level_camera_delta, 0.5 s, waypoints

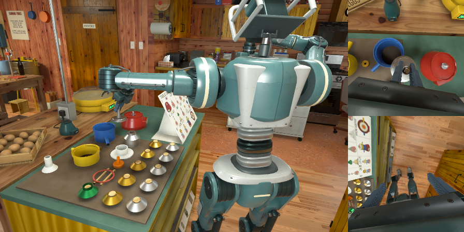R 394 191 1142, 0 100 0, 99 0 14, 110. L -302 392 1104, -43 87 24, 49 0 87, 18. Base. Camera 566, 1 36 93, 100 -3 0

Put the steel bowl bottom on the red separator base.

R500500500 L534494617500455501497 B500500500
